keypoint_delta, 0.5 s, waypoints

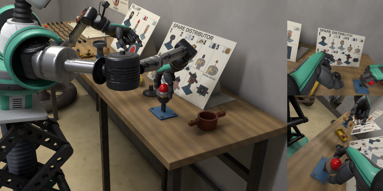R 88 549 1200, 2 100 -1, -49 1 87, 65, tips 15 7 124, 24 86 125, 7 87 126, -10 40 66, -21 39 60. L -40 426 1394, 54 67 -52, -69 0 -72, 49, tips 15 -3 125, 15 -90 126, 6 -43 74, -10 -41 66, -22 -39 60. Base. Camera 646, 1 43 90, 100 -1 0

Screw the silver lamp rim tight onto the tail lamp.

R501499501537500569460499429t500502500i500498500m500498500r500500500l500500500 L501500500499501501499501500t500500500i500500500m500500500r500500500l500500500 B500500500
